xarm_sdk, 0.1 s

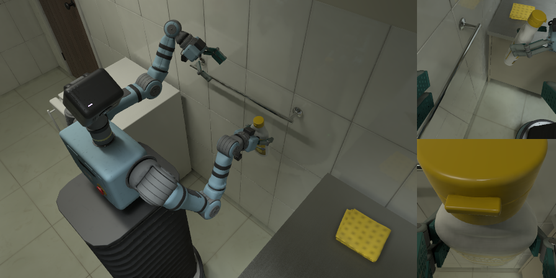R 526 -229 236, 87 2 -49, 1 -100 -2, 77. L 550 22 409, 26 -72 -64, -94 -34 0, 120. Camera -202 -699 1182, 45 48 -75, 69 -72 -5
right.set_servo_cartesian([526.2, -229.0, 235.6, -178.1, -60.9, -1.0])
right.set_gripper_position(549)
left.set_servo_cartesian([549.6, 22.1, 409.2, 179.6, -50.2, -69.8])
left.set_gripper_position(850)

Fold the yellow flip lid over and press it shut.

right.set_servo_cartesian([511.9, -277.6, 228.9, -178.5, -59.3, -11.1])
right.set_gripper_position(482)
left.set_servo_cartesian([548.5, 21.4, 409.5, 179.9, -50.0, -69.8])
